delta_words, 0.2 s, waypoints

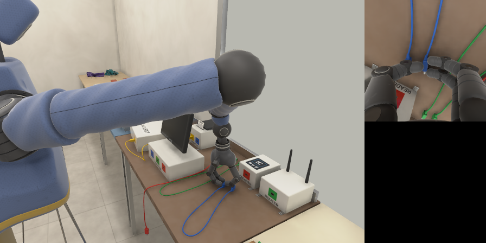R 184 646 867, 9 99 -6, -81 11 57, 6, tips 0 -15 157, 15 14 159, -15 14 159. Base. Camera 658, 0 37 93, 100 0 0

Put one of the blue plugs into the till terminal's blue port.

R left 7 away 6 close 6t500503499i500497499m500498499 B500500500
